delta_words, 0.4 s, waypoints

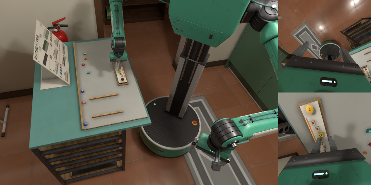R -90 990 1022, -7 100 -1, -98 -8 -18, 28. L 312 760 295, 1 100 0, -87 0 48, 110. Base. Camera 1063, 5 78 63, 100 -6 0

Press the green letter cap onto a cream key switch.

R left 92 up 7 away 63 tipnear 2 cw 28 tipright 2 close 3 L right 0 B500500500
